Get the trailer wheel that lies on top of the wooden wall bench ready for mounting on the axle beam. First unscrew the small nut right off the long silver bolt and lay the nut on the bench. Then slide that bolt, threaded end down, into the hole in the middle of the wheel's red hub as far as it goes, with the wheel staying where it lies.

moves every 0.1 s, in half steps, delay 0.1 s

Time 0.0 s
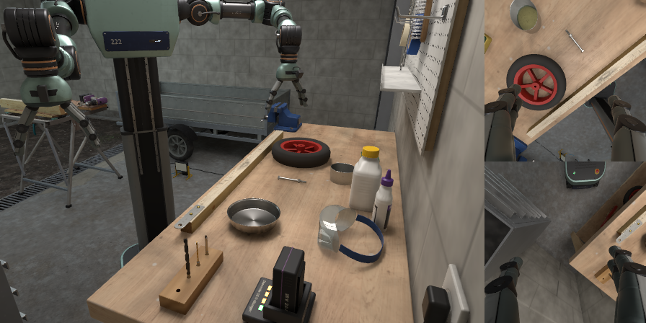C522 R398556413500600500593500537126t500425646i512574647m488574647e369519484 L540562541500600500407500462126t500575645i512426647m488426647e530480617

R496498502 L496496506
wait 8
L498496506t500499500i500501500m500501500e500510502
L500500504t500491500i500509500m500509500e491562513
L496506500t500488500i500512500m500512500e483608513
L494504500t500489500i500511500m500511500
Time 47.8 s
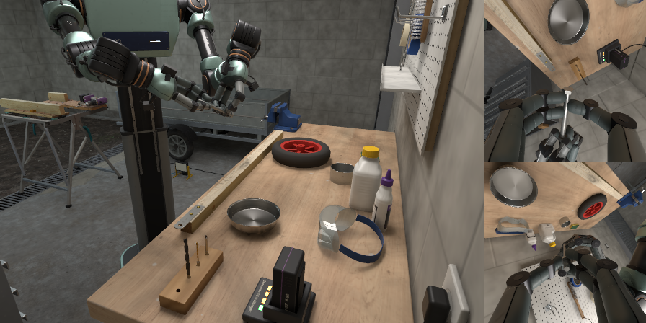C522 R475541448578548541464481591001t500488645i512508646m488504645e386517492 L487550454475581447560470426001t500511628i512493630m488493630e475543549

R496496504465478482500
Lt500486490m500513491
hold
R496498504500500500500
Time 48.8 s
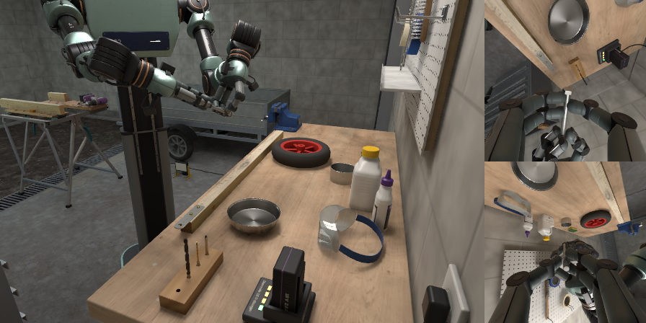C522 R474541448577548541455497589003t500487645i512508647m488505646e386517492 L487550455475581447560470426001t500511629i512493630m488493630e475543549

R498496504508504505500t500497500i500504500m500504500
R496498504517510509500t500494500i500509500m500511500
R496496504545528523500t500493500m500512500
R498496502572546537500t500496500m500508501
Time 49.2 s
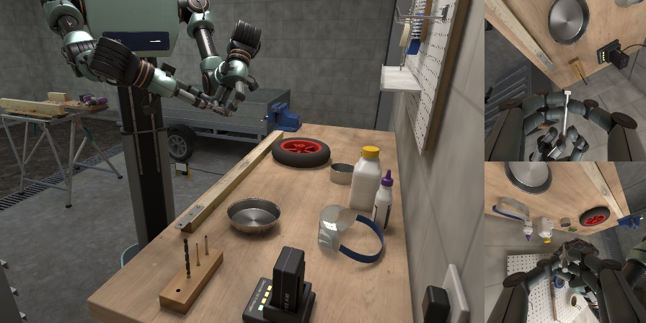C522 R474541448577548541466477591016t500481645i512515646m488514646e386517492 L487550454475581447560470426001t500511629i512493630m488493630e475543549

R498496504583554543500t500501500
R498498504587554546500t500502500
R498498504587552546500
R496496502587554546500
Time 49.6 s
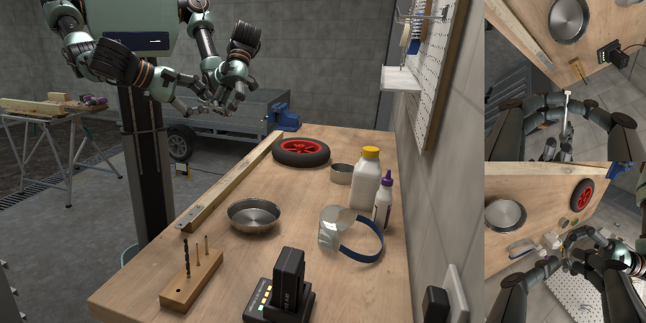C522 R475541448577548541517422560019t500481645i512518646m488517647e386516492 L487550455475581447560470426001t500511629i512493630m488493630e475543549

R496498504585554546500
R496498504587554546500
R498498504589554546500
R498498504587556546500
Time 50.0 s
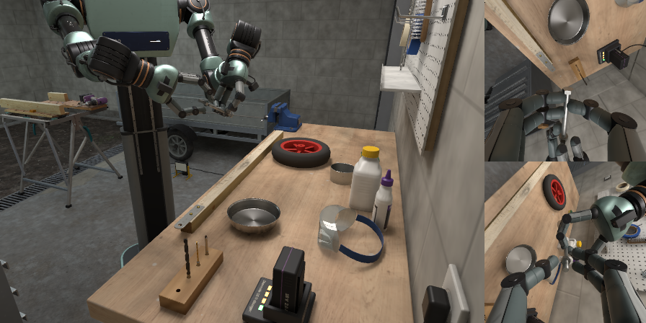C522 R474541448577548541557419488019t500481645i512518646m488517647e386516492 L487550454475581447560470426001t500511629i512493630m488493630e475543549

R498496504587556546500
R496496504587554546500
R496498504587554546500
R496498504587554546500
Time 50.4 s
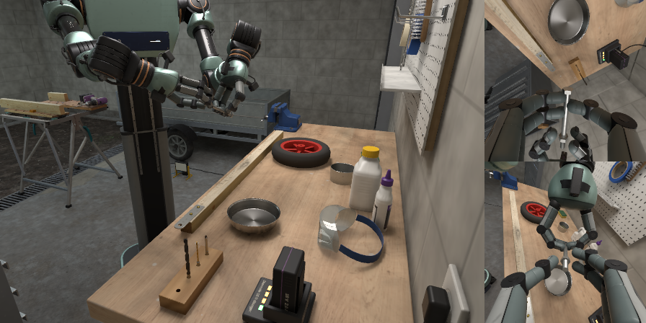C522 R474541448577549541558471424019t500481645i512518646m488517647e386517492 L487550455475581447560470426001t500511629i512493630m488493630e475543549

R498498504589554546500
R498498504585554544500
R498496504585554546500
R498496504587554546500
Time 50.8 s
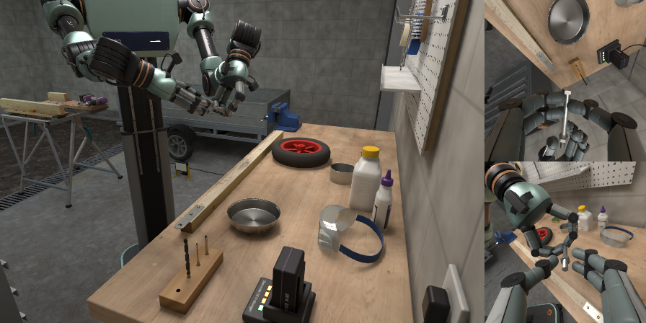C522 R474541448577548541520543412019t500481645i512518646m488517647e386517492 L487550454475581447560470426001t500511629i512493630m488493630e475543549

R496496504587554546500
R496498504585554544500
R496498502587556546500
R498498504589554546500
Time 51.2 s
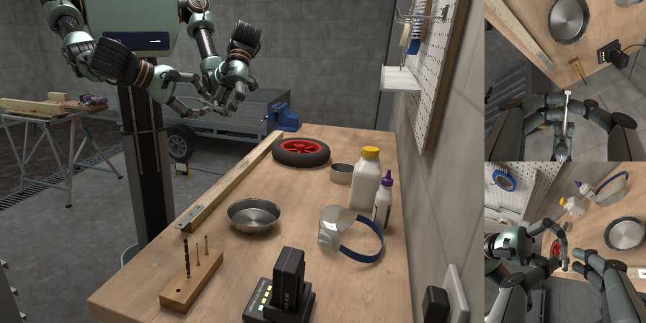C522 R474541448578548541468586460019t500481645i512518646m488517647e386517492 L487550454475581447560470426001t500511629i512493630m488493630e475543549

R498498504587554546500
R498498504587554546500
R498496504587554546500
R496496504587554546500
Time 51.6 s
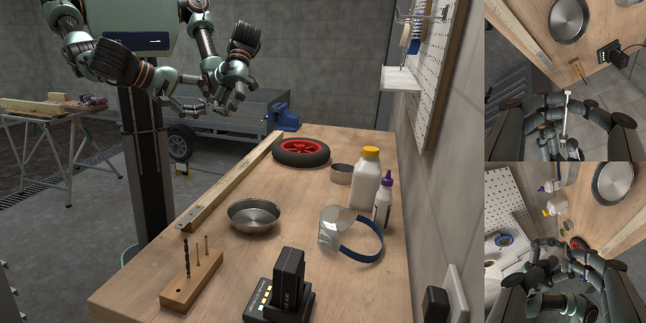C522 R475541448577548541438570535019t500481645i512518646m488517647e386517492 L487550454475581447560470426001t500511629i512493630m488493630e475543549

R496496504587554546500
R496498504562538532500
R498498504527516514500
hold
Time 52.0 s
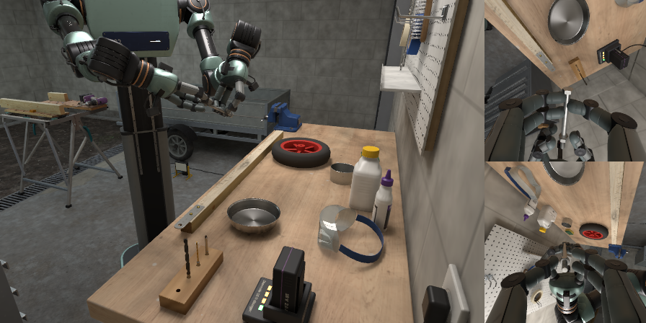C522 R474541448578548541441530575019t500481645i512518646m488517647e386517492 L487550454475581447560470426001t500511629i512493630m488493630e475543549

R498496504500500500500
hold
Rt500501500i500499500m500498500
Rt500505500i500495500m500495500
R496496502498500500500m500495500
R498496502496498500500t500505500i500495500m500495500
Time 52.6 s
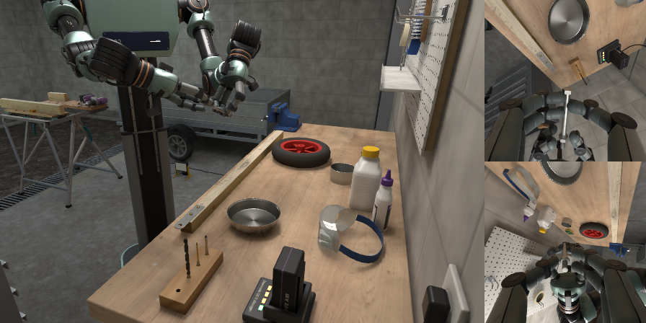C522 R474541448577548541441530575014t500484645i512516647m488515647e386516492 L487550454475581447560470426001t500511629i512493630m488493630e475543549

R498496504t500505500i500495500m500494500
R498496504498500498500t500499500i500495500m500495500
R496498504498500498500t500499500i500495500m500494500
R496498504498498498500i500495500m500500499
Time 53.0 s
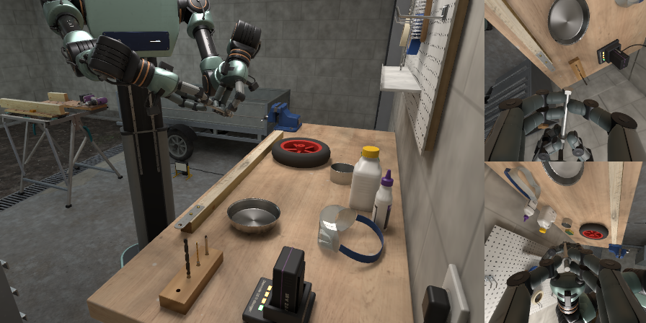C522 R475540448578548541441532574007t500486646i512510647m488510647e386517492 L487550454475581447560470426001t500511629i512493630m488493630e475543549

R496498504498498498500i500495500
R498496504494498498500t500504499i500498499m500497499
R498496504490494495500t500508497i500497498m500493498
R498498504467478482500t500506498
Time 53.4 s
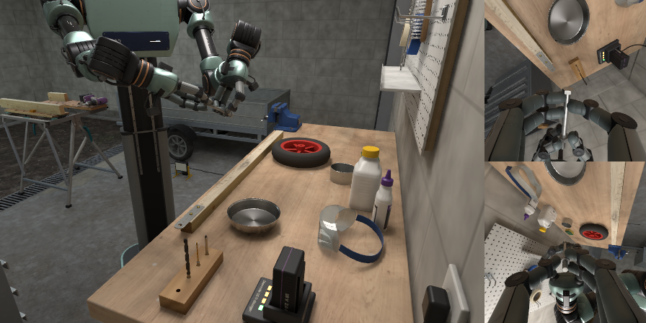C522 R475540448578548541440536572005t500486646i512507647m488508646e386516492 L487550454475581447560470426001t500511629i512493630m488493629e475543549

R496498504436460466500t500505498i500497498
R496496504419450457500t500506498i500495498
R496498504413446454500t500507497m500495498
R496498502411446452500t500509496i500494497m500494497
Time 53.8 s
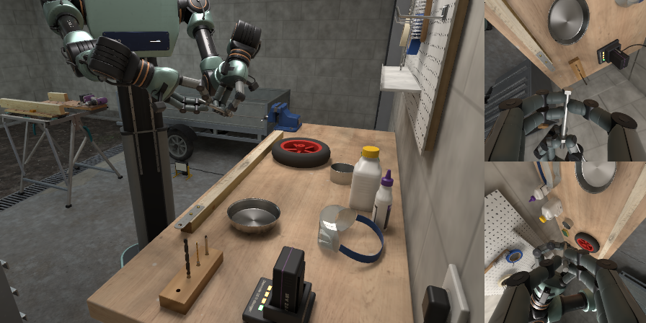C522 R474540448577548541440576525002t500487645i512507646m488506646e386516492 L487550454475581447560470426001t500511629i512493630m488493630e475543549

R496496502413448452500t500510496i500493497m500493497
R496496504413448452500t500509496
R496498504411446454500t500509496m500493497
R496498504413446454500
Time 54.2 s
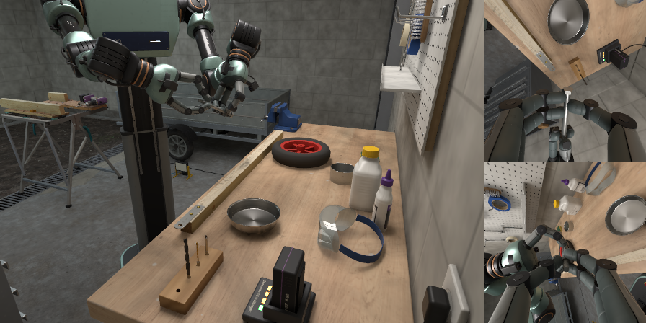C522 R474540448578547541475583450001t500488645i512506646m488506646e386517492 L487550454475581447560470426001t500511629i512493630m488493630e475543549

R498496504413446452500
R496496502413446452500
R496498502413448454500
R496498504413448454500
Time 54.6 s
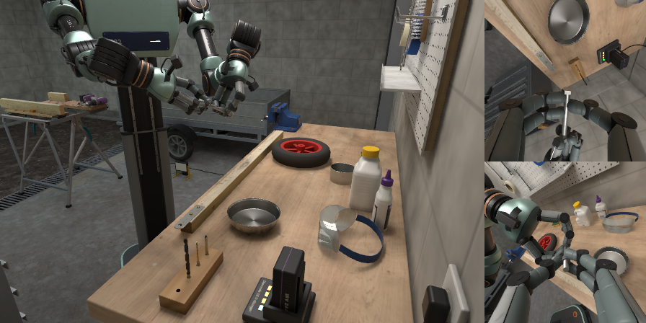C522 R474540448578547542528534410001t500488645i512506646m488506646e386516492 L487550454475581447560470426001t500511629i512493630m488493630e475543549

R496496504411446454500
R496496504413446454500
R498496504413446454500
R496496502413446454500
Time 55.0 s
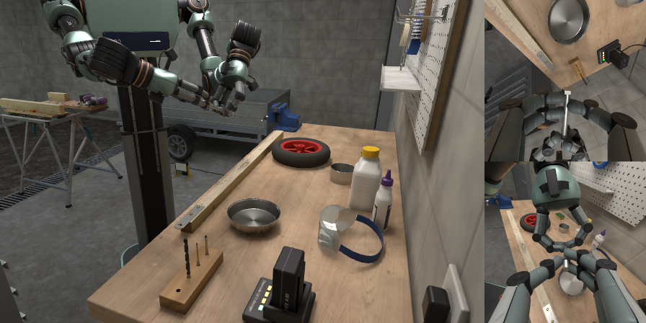C522 R474540448577548542561461431001t500488645i512506646m488506646e386516492 L487550454475581447560470426001t500511629i512493630m488493629e475543549

R496496502413446454500
R496498504411444452500
R496496504413446452500
R496496504413446452500
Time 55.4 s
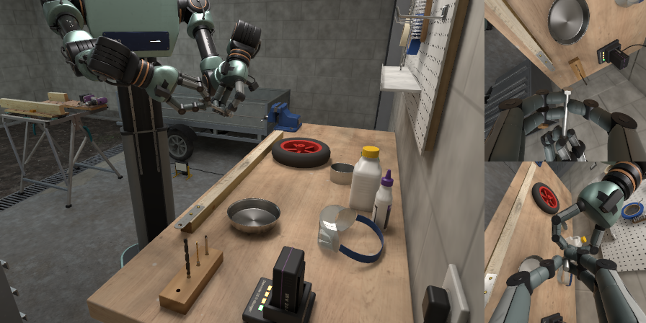C522 R474540448577548542553415499001t500488645i512506646m488506646e386516492 L487550454475581447560470426001t500511629i512493630m488493629e475543549

R496498504411446454500
R496498504411446454500
R498496504411446452500
R496496504413446454500
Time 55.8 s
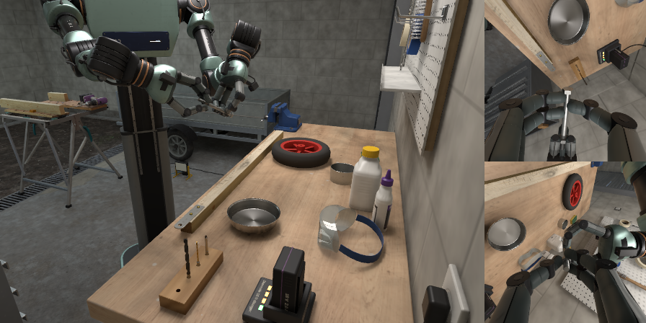C522 R474540448577548541509427568001t500488645i512506646m488506646e386516492 L487550454475581447560470426001t500511629i512493630m488493629e475543549

R496498504413446454500
R496498504413446454500i500494498m500492497
R496496502428456461500
R496496502463478480500
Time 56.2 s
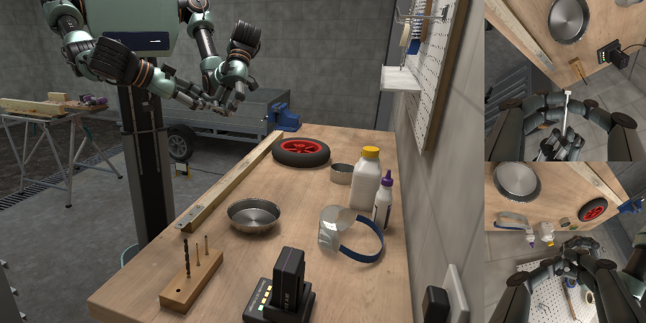C522 R474540448577548541459487591001t500488645i512506646m488506646e386516492 L487550454475581447560470426001t500511629i512493630m488493629e475543549

R496498504490494495500
R496498504t500506498i500496498m500494498
hold
Rt500503499i500498499m500497499
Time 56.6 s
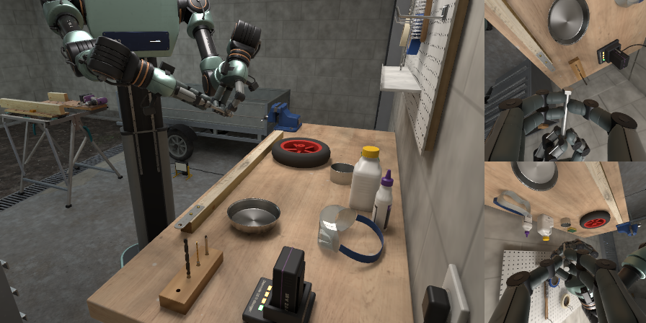C522 R474540448577548541454498589001t500488645i512506646m488506646e386516492 L487550454475581447560470426001t500511629i512493630m488493629e475543549

Rt500501500i500499500m500500499
R498496504502502500500t500499500i500501500m500501500
R498498504504502502500t500498499i500503500m500503500
R498498504506504502500t500497499i500504500m500504500
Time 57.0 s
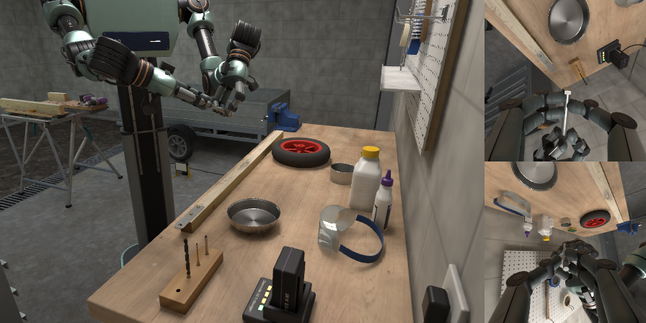C522 R474540448577548542455496589005t500486645i512508646m488507646e386516492 L487550455475581447560470426001t500511629i512493630m488493629e475543549

R496496504510506505500t500494500i500510500m500510500
R496498504527516514500i500510500m500511500 Lm500512493
R498496504556536530500t500498500i500507500m500507500
R498496504578548541500
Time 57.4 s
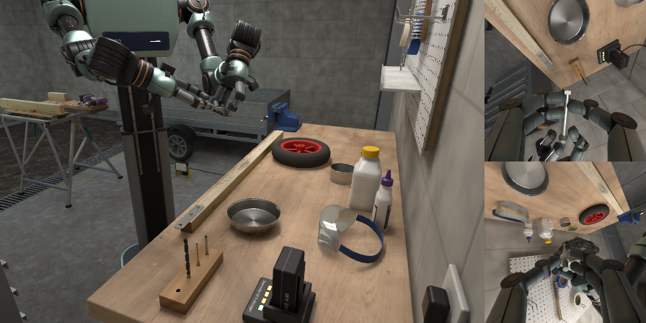C522 R474540448577548541470470591019t500481645i512517646m488517646e386516492 L487550454475581447560470426001t500511629i512493630m488493630e475543549

R498498504585554546500t500501500
R496498504587554548500
R496498504587554548500
R498496504585554546500
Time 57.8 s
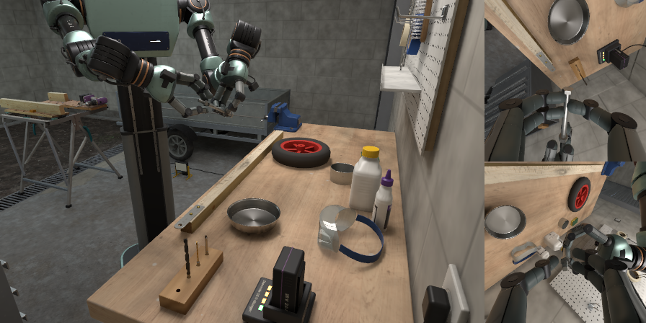C522 R474540448577549541523419553019t500481645i512518646m488518646e386516492 L487550454475581447560470426001t500511629i512493630m488493630e475543549

R498498504585554546500
R498498504589554546500
R496496504587554546500
R496496504587554548500
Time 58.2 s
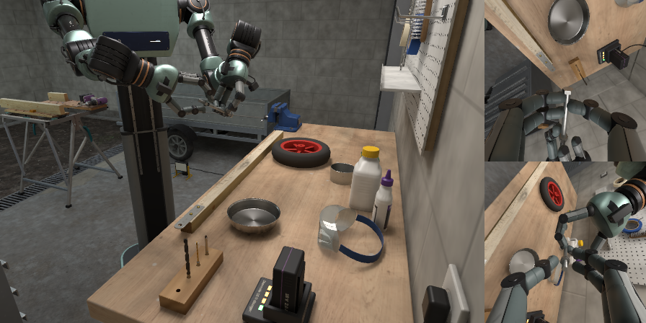C522 R474540448577548542560422480019t500481645i512518646m488518646e386516491 L487550454475581447560470426001t500511629i512493630m488493630e475543549

R496498504587554546500
R498498504587556546500
R498498504587554546500
R498496504585552546500
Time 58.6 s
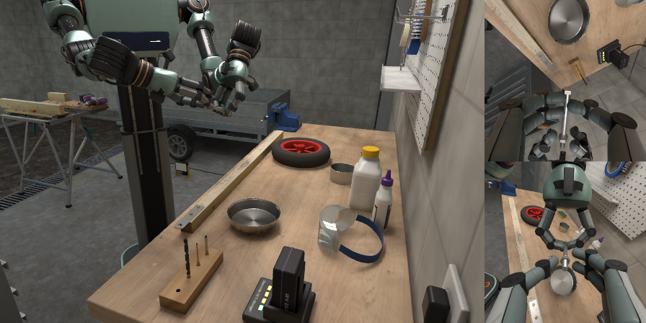C522 R474540448577548542556479420019t500481645i512518646m488518646e386516491 L487550454475581447560470426001t500511629i512493630m488493630e475543549

R496498504587554546500
R496498504589556548500
R496498504587554546500
R498496504587554546500
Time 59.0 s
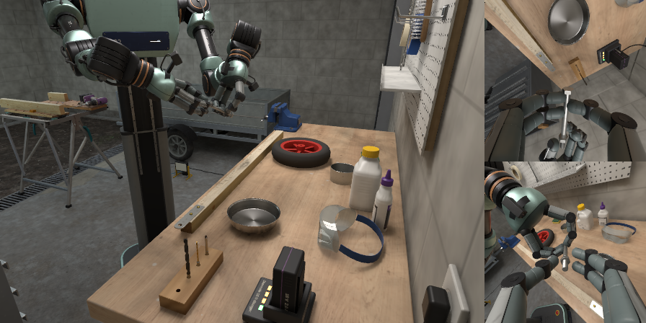C522 R474540448577548542514551415019t500481645i512518646m488518646e386516491 L487550454475581447560470426001t500511629i512493630m488493630e475543549

R498498504585552546500
R498496504587554548500
R496496504587556548500
R496498504585554546500
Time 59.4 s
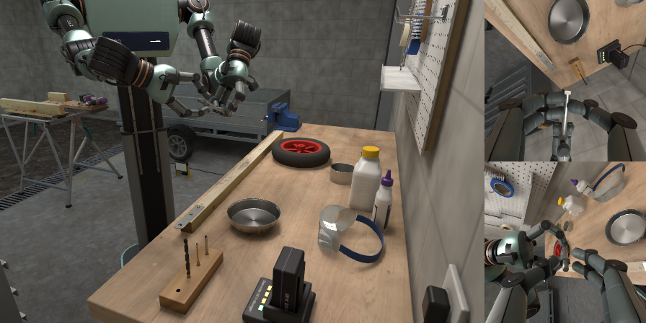C522 R474540448577548542463587468019t500481645i512518646m488518646e386516492 L487550454475581447560470426001t500511629i512493630m488493630e475543549

R498498504587554546500
R498496504589556548500
R496498504587554546500
R496498504587554546500
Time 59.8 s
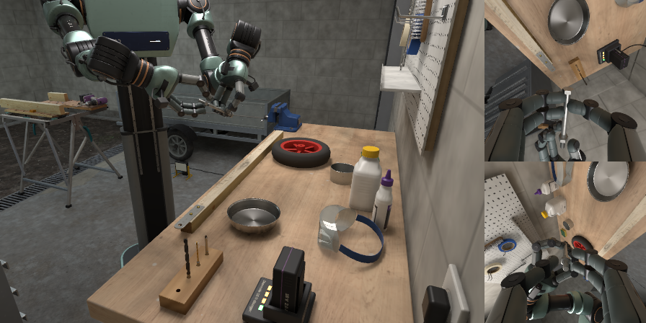C522 R474540448578548541437565543019t500481645i512518646m488518646e386516492 L487550454475581447560470426001t500511629i512493630m488493630e475543549

R498498504578548541500
R498496504547528525500
R498496504517510509500
hold
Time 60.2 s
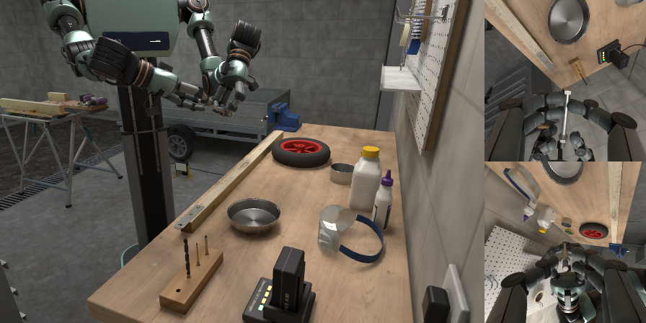C522 R474540448577548541441529576019t500481645i512518646m488518646e386516492 L487550454475581447560470426001t500511629i512493630m488493630e475543549

R496498504
Rt500504500i500496500m500496500
R496498504498500500500
Rt500505500i500495500m500496500
R498496504498498498500t500505500i500495500m500495500
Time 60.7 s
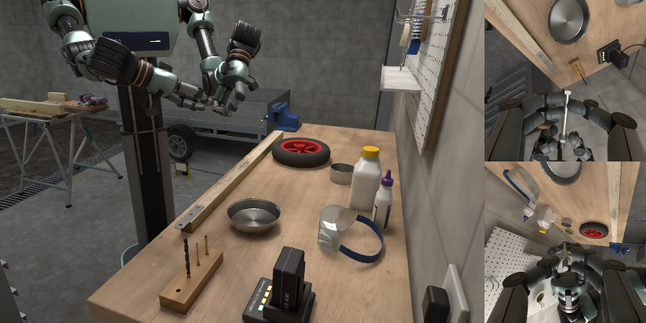C522 R474540448577548541441530575013t500485645i512515646m488515646e386517492 L487550454475581447560470426001t500511629i512493630m488493630e475543549

R498496504496498498500t500499500i500495500
Rt500499500i500495500m500495500
R498498504498498498500i500495500m500495500
R498498504498498498500i500495500m500495500
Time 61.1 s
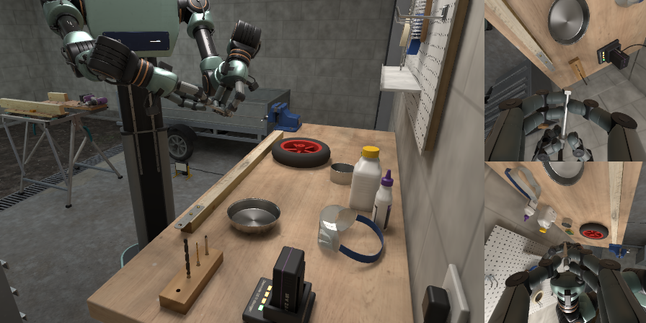C522 R474540448578548541441532574008t500485646i512510647m488510646e386516492 L487550454475581447560470426001t500511629i512493630m488493630e475543549

R496498504496498498500i500500499m500495500
R496498504494496498500t500503499i500498499m500499499
R498496504485490491500t500507497i500497498m500498498
R498496504453472475500t500509497i500495498m500497498
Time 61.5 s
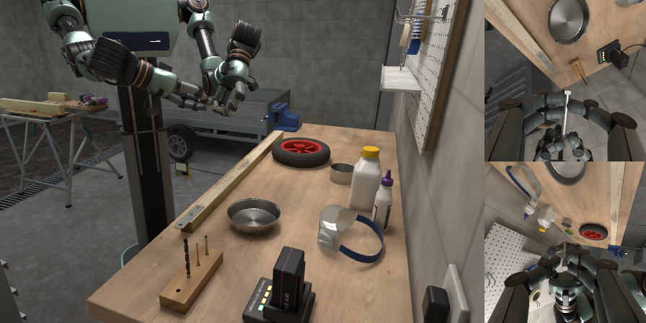C522 R474540448577548542439536571005t500485645i512508646m488506646e386516492 L487550454475581447560470426001t500511629i512493630m488493630e475543549

R496498504426456461500t500507497i500495498
R496498502415448454500i500494498
R496498502413446454500t500507497i500492497m500495498
R496496504413446454500t500508497m500494498
